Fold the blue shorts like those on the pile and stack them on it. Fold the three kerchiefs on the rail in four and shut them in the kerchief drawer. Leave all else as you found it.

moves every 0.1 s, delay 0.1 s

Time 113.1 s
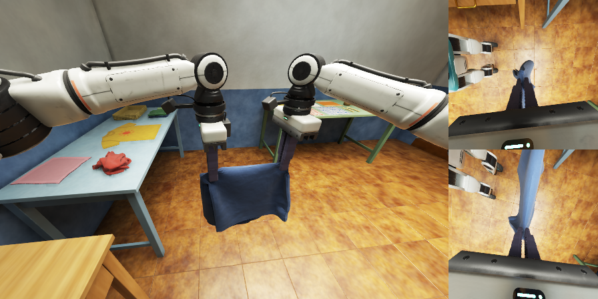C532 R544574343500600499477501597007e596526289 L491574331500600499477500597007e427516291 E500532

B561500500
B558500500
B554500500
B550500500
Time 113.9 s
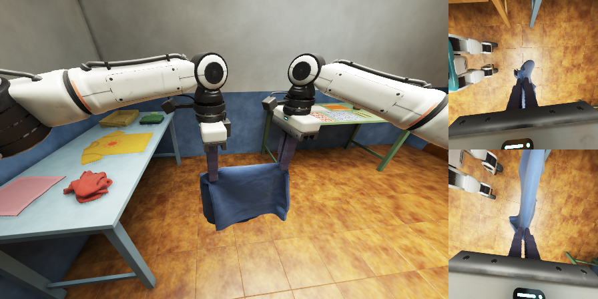C532 R544574343500600499477501597007e595526291 L491574331500600499477501597007e427516293 E500532

B529500500
B524500500
B519500500
B514500500
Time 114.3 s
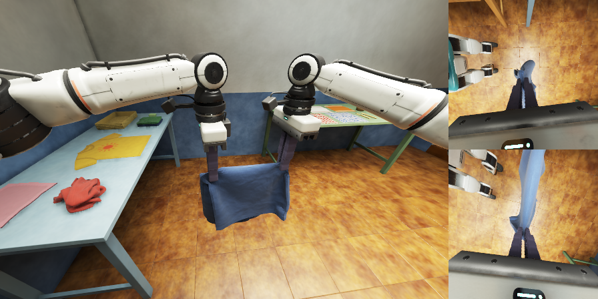C532 R544574343500600499477501597007e595526292 L491574331500600499477501597007e427516294 E500532

B509500500
B505500500
B502500502
B500500507
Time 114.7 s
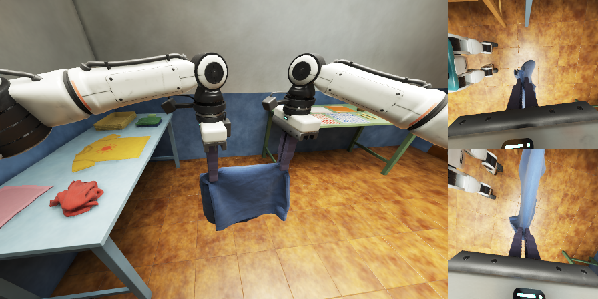C532 R544574343500600499477501597007e596526293 L491574331500600499477500597007e427516295 E500532

B501500513
B502500518
B504500523
L499500500 B504500528
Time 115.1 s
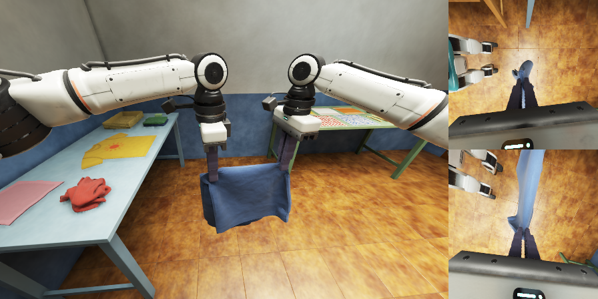C532 R544574343500600499477501597007e596526292 L491574331500600500477500597007e427516295 E500532

B505500534
R499499500 B505500539
B506500544
L499500500 B506501549
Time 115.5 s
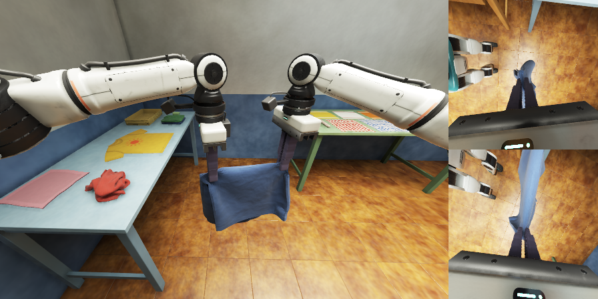C532 R544574343500600499477501597007e597526291 L491574331500600500477500597007e428516296 E500532

B507501553
R499500500 L499499500500499500500 B508500557
L499499500 B508500561
B508500565
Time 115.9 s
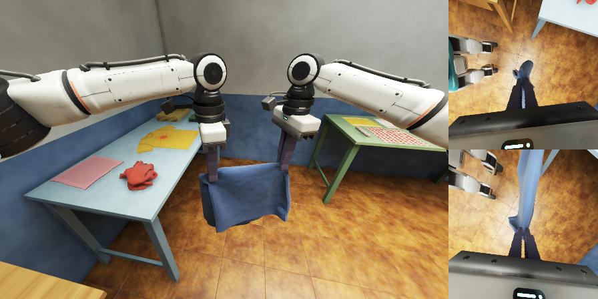C532 R543574343500600499477501597007e597526290 L491574331500600500476500597007e428516296 E500532

B509501569
R499499500 B509501572
B510501574
B510501577
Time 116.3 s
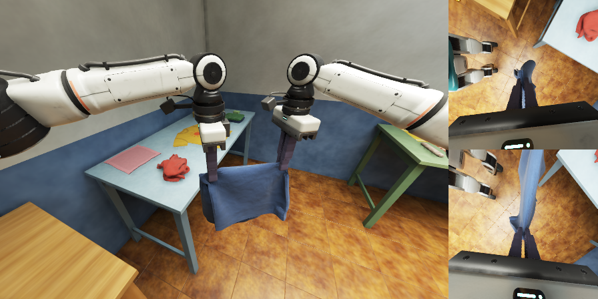C532 R543574343500600499477501597007e597526290 L491574331500600500476500597007e428516296 E500532

B510501579
B510500581
B511500583
B511501584
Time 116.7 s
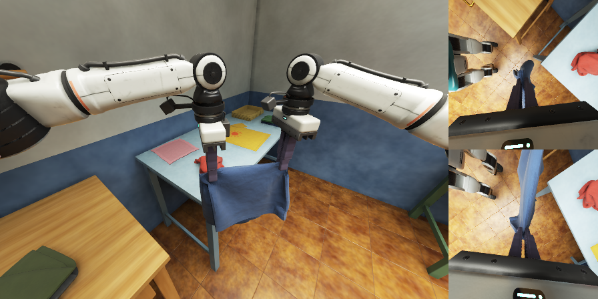C532 R543574343500600499477501597007e597526289 L491574331500600500476500597007e429516297 E500532

B511501584
B511501585
B511501585
B511501585
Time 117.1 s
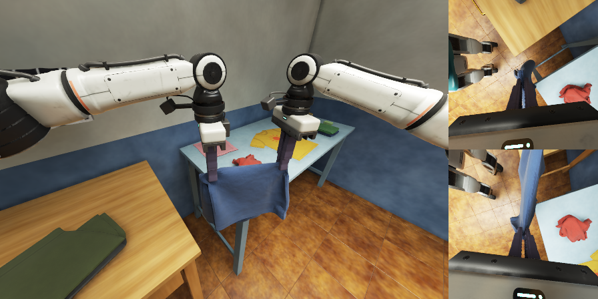C532 R543574343500600499477501597007e598526289 L491574331500600500476500597007e429516297 E500532

B511501584
B511501583
B511501581
B510500580
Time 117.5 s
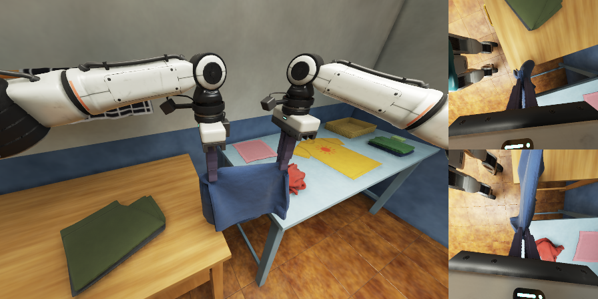C532 R543574343500600499477501597007e597526289 L491574331500600500476500597007e429516296 E500532

B510500578
L500499499500500501500 B510501575
B510501572
B509501569
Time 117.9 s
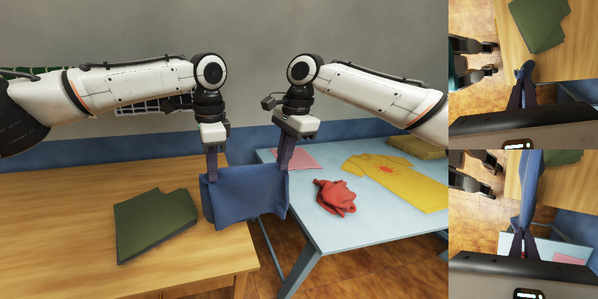C532 R543574343500600499477501597007e597526290 L491574331499600499476500597007e428516296 E500532

B508500566
B508500562
B508500559
L500500500 B507501554
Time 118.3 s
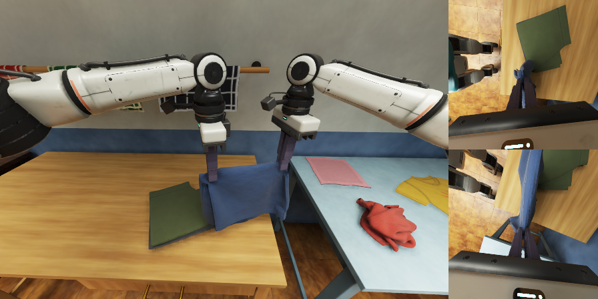C532 R543574344500600499477501597007e597526291 L491574331499600500476500597007e428516296 E500532

B506501550
R501499499 B506500545
B505500540
B505500535
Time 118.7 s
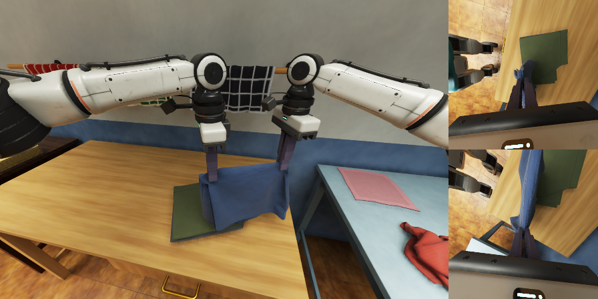C532 R544574343500600499477501597007e596526291 L491574331499600500476500597007e428516296 E500532

B504500530
L500499500 B503500525
B502500519
L501499499 B502500514
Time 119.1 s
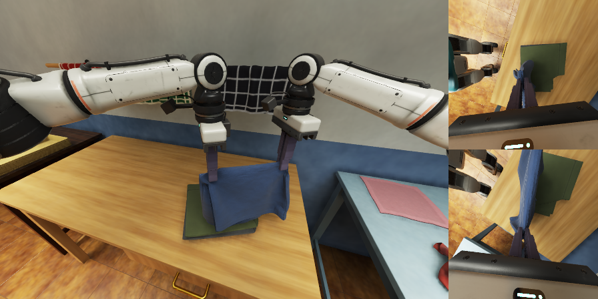C532 R544574343500600499477501597007e596526292 L491574331499600499476500597007e427516295 E500532

R502500499 B501500508
L501500500
hold
R500499500
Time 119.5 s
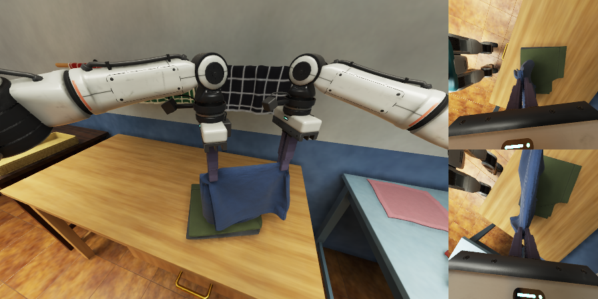C532 R544574343500600499477501597007e596526293 L491574331499600499476500597007e427516295 E500532

hold
hold
hold
hold
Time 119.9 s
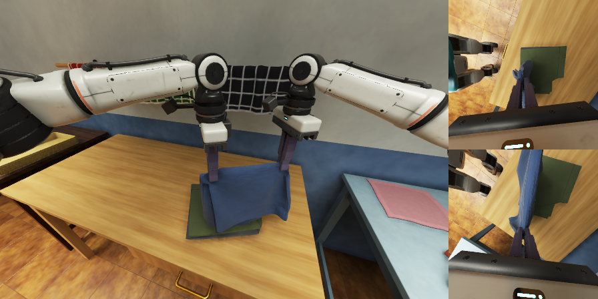C532 R544574343500600499477501597007e596526293 L491574331499600499476500597007e427516295 E500532

hold
hold
hold
hold
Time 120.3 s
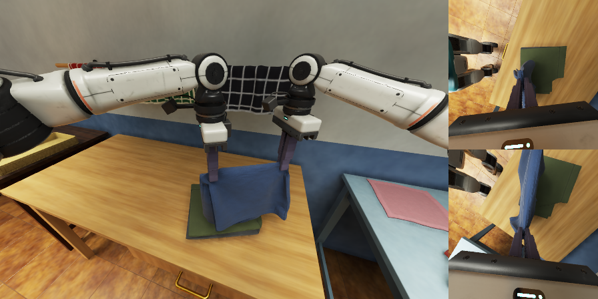C532 R544574343500600499477501597007e595526293 L491574331499600499476500597007e427516295 E500532

hold
hold
hold
hold
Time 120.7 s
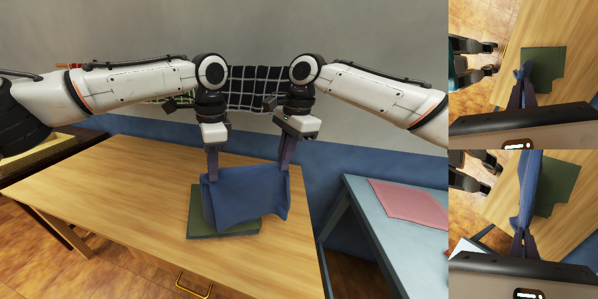C532 R544574343500600499477501597007e595526293 L491574331499600499476500597007e427516295 E500532

hold
hold
hold
hold
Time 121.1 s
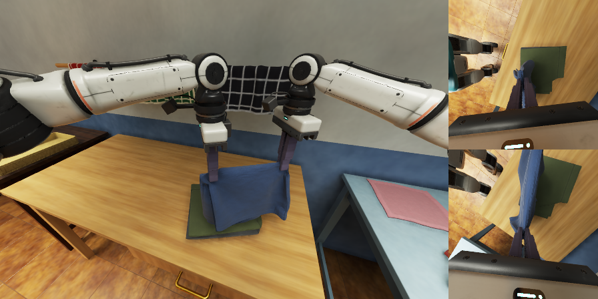C532 R544574343500600499477501597007e595526293 L491574331499600499476500597007e427516295 E500532

hold
hold
hold
hold
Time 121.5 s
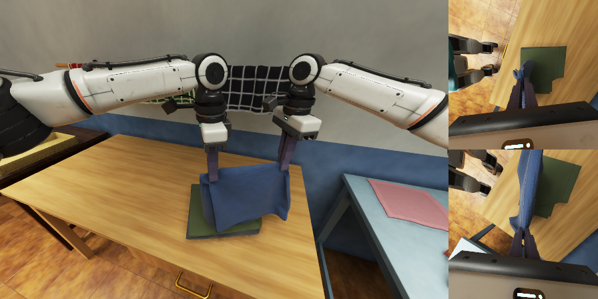C532 R544574343500600499477501597007e595526293 L491574331499600499476500597007e427516295 E500532

hold
hold
hold
hold
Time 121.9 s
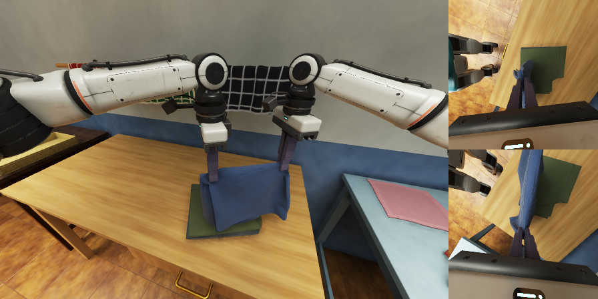C532 R544574343500600499477501597007e595526293 L491574331499600499476500597007e427516295 E500532

hold
R498500505502500500500 L498500505502500500500
R496501511504500501500 L495501512504500501500
R493502516506501501500 L492502518506501501500
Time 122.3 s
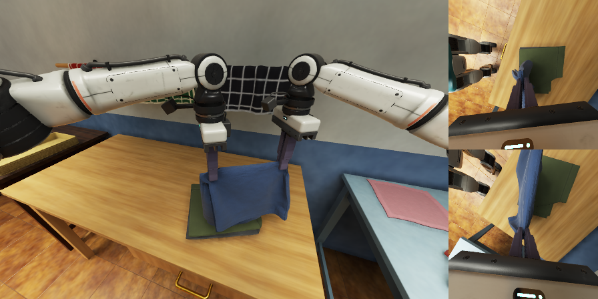C532 R543574345500600501477499597007e595526293 L491574332499600501476498597007e427516295 E500532

R492502521508501501500 L491502523508501501500
R491501523509501501500 L491501525509501502500
R491501523509501502500 L491501525509501502500
R491502523509501502500 L491501525509501501500
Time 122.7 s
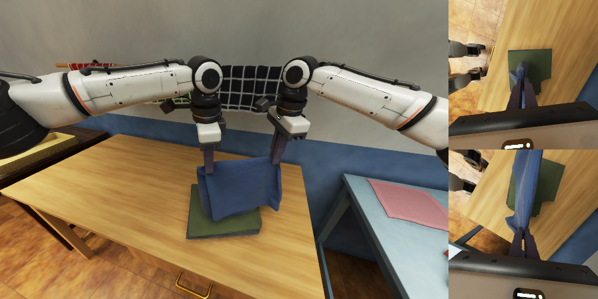C532 R540575354498599513479487597007e593527294 L487575342496599513478487597007e426516295 E500532

R491502523509501502500 L490502526509501501500e496498499
R491501523509501501500 L490502526509501502500
R492501523509501501500 L490501525509501502500
R492502523509501502500 L491501524509501501500
